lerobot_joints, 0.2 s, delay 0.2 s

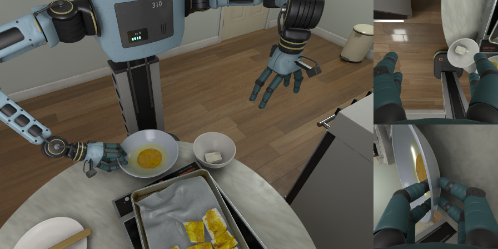R joints 72 85 -127 111 -15 29 -129, 318 -229 35, 20 79 -58, -15 -56 -82, 0, tips 19 -4 130, 19 10 129, -19 9 130, -19 -6 130. L joints 103 38 -92 82 -81 98 -46, 536 192 307, 0 0 -100, 0 -100 0, 112, tips 19 66 131, 19 -66 131, -19 -66 131, -19 66 131. Torso joints 704. Camera 868 -299 719, -60 36 -71, 51 86 0
{"right_j1.pos": 72.3, "right_j2.pos": 84.7, "right_j3.pos": -127.2, "right_j4.pos": 111.1, "right_j5.pos": -14.5, "right_j6.pos": 28.9, "right_j7.pos": -128.7, "right_grip.pos": 0, "right_thumb_x.pos": 18.6, "right_thumb_y.pos": -4.2, "right_thumb_z.pos": 129.6, "right_index_x.pos": 18.6, "right_index_y.pos": 9.8, "right_index_z.pos": 129.3, "right_middle_x.pos": -18.6, "right_middle_y.pos": 8.9, "right_middle_z.pos": 130.2, "right_ring_x.pos": -18.6, "right_ring_y.pos": -5.7, "right_ring_z.pos": 129.6, "left_j1.pos": 103.0, "left_j2.pos": 37.9, "left_j3.pos": -91.8, "left_j4.pos": 81.5, "left_j5.pos": -80.7, "left_j6.pos": 97.6, "left_j7.pos": -45.9, "left_grip.pos": 100, "left_thumb_x.pos": 18.6, "left_thumb_y.pos": 66.1, "left_thumb_z.pos": 131.0, "left_index_x.pos": 18.6, "left_index_y.pos": -66.1, "left_index_z.pos": 131.0, "left_middle_x.pos": -18.6, "left_middle_y.pos": -66.1, "left_middle_z.pos": 131.0, "left_ring_x.pos": -18.6, "left_ring_y.pos": 66.1, "left_ring_z.pos": 131.0, "t1.pos": 703.9}

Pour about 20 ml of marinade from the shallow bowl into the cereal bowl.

{"right_j1.pos": 75.3, "right_j2.pos": 89.3, "right_j3.pos": -126.4, "right_j4.pos": 115.2, "right_j5.pos": -22.5, "right_j6.pos": 30.2, "right_j7.pos": -120.4, "right_grip.pos": 0, "right_thumb_x.pos": 18.6, "right_thumb_y.pos": 20.0, "right_thumb_z.pos": 112.9, "right_index_x.pos": 18.6, "right_index_y.pos": -25.5, "right_index_z.pos": 104.0, "right_middle_x.pos": -18.6, "right_middle_y.pos": -29.0, "right_middle_z.pos": 102.2, "right_ring_x.pos": -18.6, "right_ring_y.pos": 29.0, "right_ring_z.pos": 101.6, "left_j1.pos": 103.0, "left_j2.pos": 37.9, "left_j3.pos": -91.8, "left_j4.pos": 81.7, "left_j5.pos": -80.7, "left_j6.pos": 97.6, "left_j7.pos": -45.8, "left_grip.pos": 100, "left_thumb_x.pos": 18.6, "left_thumb_y.pos": 66.1, "left_thumb_z.pos": 131.0, "left_index_x.pos": 18.6, "left_index_y.pos": -66.1, "left_index_z.pos": 131.0, "left_middle_x.pos": -18.6, "left_middle_y.pos": -66.1, "left_middle_z.pos": 131.0, "left_ring_x.pos": -18.6, "left_ring_y.pos": 66.1, "left_ring_z.pos": 131.0, "t1.pos": 704.1}
